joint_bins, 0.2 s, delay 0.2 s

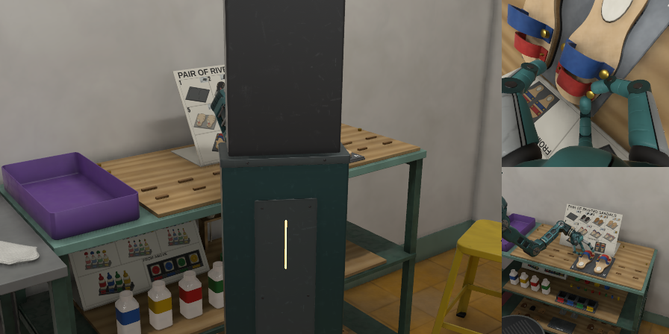R joints -10 30 78 -66 -81 -113, 614 -81 49, 23 -46 -86, -38 77 -51, 57, tips 0 -73 152, 16 9 139, -15 9 139. Torso joints 585. Base. Camera -1283 152 636, 94 -7 -32, -8 -100 -1

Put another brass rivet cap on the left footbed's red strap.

128 128 128 128 128 127 134 128 125 128 139 134 132 117 134 133 128 128 128 128
